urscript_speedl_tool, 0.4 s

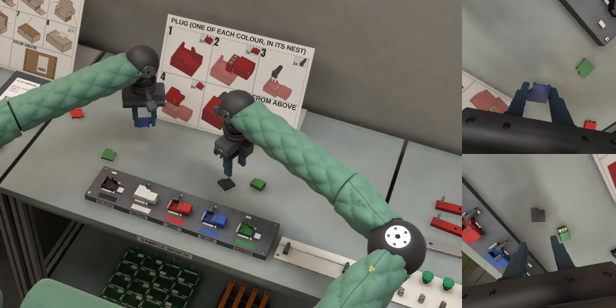R 75 1427 1302, 2 100 3, 69 -3 72, 40. L -169 1447 1475, 0 100 0, -99 0 -10, 35. Base. Camera 1532, 3 73 69, 100 -5 0

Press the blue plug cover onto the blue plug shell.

speedl(in_tool([-0.102, 0.158, 0.010, 0.04, 0.02, -1.33]), a=5) # right
rq_move(161) # right
speedl(in_tool([0.222, -0.110, -0.024, 0.02, 0.00, -0.76]), a=5) # left
rq_move(202) # left
set_base([0.000, 0.000, 0.000])
